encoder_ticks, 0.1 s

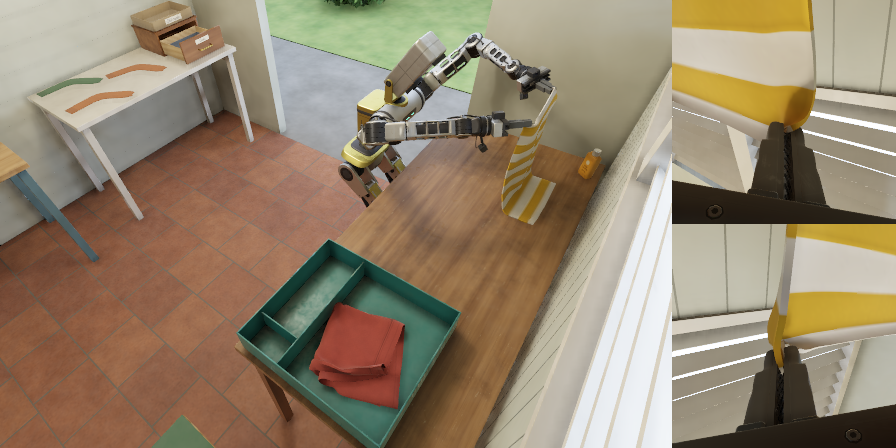R joints 143 41 -129 92 -11 -6 119, 610 -122 418, 82 56 8, -51 79 -33, 3. L joints 144 42 -129 93 -7 -5 115, 608 129 419, 83 -56 8, 51 80 33, 3. Torso joints 233. Base. Camera 813 -1368 1180, -44 51 -74, 79 61 -5
3674,2511,585,3096,1918,1985,3407,3,3683,2521,580,3103,1971,1987,3353,3,233,0,0,2048

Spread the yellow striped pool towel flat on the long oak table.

3697,2540,564,3137,1897,2018,3378,0,3712,2541,550,3137,1953,2024,3325,0,233,0,0,2048
